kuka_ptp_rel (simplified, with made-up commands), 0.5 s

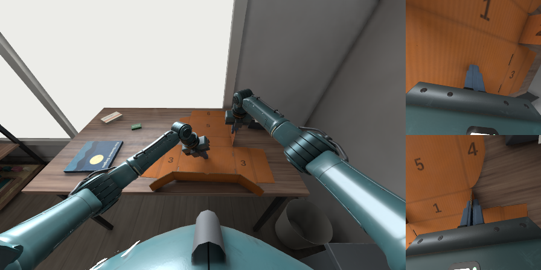R joints 69 6 -54 36 46 -80 25, 667 -139 76, 21 0 -98, -2 -100 -1, 2. L joints 46 12 -50 71 54 -73 39, 548 2 16, 16 -44 -89, -4 -90 44, 0. Torso joints 310. Base. Camera 111 3 545, 74 2 -67, 3 -100 0

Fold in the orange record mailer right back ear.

R: PTP_REL {A1 -2.81, A2 4.33, A3 -0.85, A4 11.77, A5 -0.38, A6 -3.22, A7 5.21}
R: GRIP(3.2)
L: PTP_REL {A1 -0.04, A2 0.06, A3 0.00, A4 0.16, A5 -0.02, A6 -0.02, A7 0.06}
L: GRIP(0.1)
